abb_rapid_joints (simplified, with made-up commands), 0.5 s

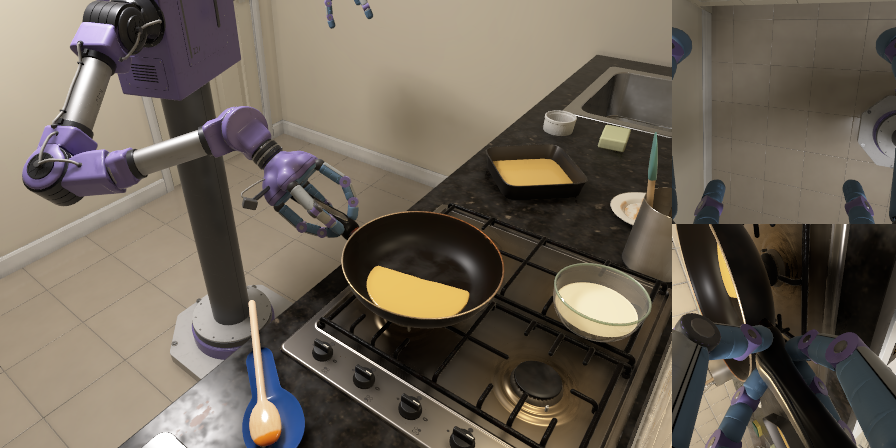R joints -2 55 120 45 -73 -65, 641 -469 122, 79 -17 -59, -18 85 -49, 25, tips 0 -28 177, 13 2 178, 0 16 178, -32 2 178. L joints 26 100 136 -122 111 -55, 431 400 321, 38 14 -92, 44 -90 5, 195, tips 0 110 179, 110 0 179, 0 -110 179, -110 0 179. Camera 917 -1230 710, -28 76 -59, 94 33 -3
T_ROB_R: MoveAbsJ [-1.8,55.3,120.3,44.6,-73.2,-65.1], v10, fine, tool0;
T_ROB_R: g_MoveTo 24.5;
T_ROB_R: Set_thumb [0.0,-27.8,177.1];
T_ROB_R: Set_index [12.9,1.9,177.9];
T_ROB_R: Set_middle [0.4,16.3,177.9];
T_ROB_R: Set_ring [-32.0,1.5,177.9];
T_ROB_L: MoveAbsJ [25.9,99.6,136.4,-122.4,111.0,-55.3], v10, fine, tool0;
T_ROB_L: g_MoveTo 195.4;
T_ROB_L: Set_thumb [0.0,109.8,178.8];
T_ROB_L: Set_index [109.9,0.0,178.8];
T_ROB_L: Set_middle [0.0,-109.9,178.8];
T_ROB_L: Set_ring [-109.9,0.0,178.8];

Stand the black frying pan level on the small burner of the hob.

T_ROB_R: MoveAbsJ [-5.3,58.7,122.2,39.4,-73.3,-56.6], v50, fine, tool0;
T_ROB_R: g_MoveTo 9.4;
T_ROB_R: Set_thumb [-1.0,-7.4,166.8];
T_ROB_R: Set_index [-15.2,-10.1,157.8];
T_ROB_R: Set_middle [-13.7,-18.7,149.9];
T_ROB_R: Set_ring [15.7,-5.8,140.0];
T_ROB_L: MoveAbsJ [26.4,98.0,136.5,-124.4,113.3,-56.4], v20, fine, tool0;
